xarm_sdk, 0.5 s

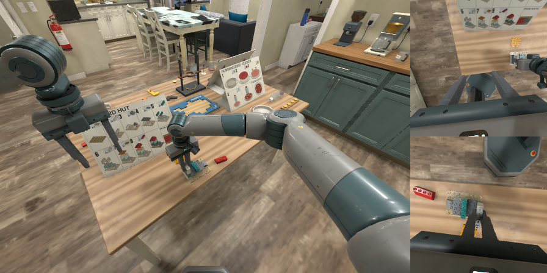R 573 94 74, 0 0 -100, -58 81 0, 15. L 430 298 348, 0 0 -100, 64 -77 0, 78. Base. Head 0 45. Camera 138 3 714, 71 0 -71, 0 -100 0
right.set_servo_cartesian([572.7, 94.1, 74.4, -179.9, -0.2, -144.4])
right.set_gripper_position(100)
left.set_servo_cartesian([429.5, 298.1, 347.9, -179.9, 0.0, 39.9])
left.set_gripper_position(520)
base.move(0.0, 0.0, 0.0)
head.move(0.1, 44.8)

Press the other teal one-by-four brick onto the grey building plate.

right.set_servo_cartesian([572.8, 93.9, 69.9, -179.9, -0.1, -144.4])
right.set_gripper_position(0)
left.set_servo_cartesian([429.5, 298.1, 348.0, -179.9, 0.0, 39.9])
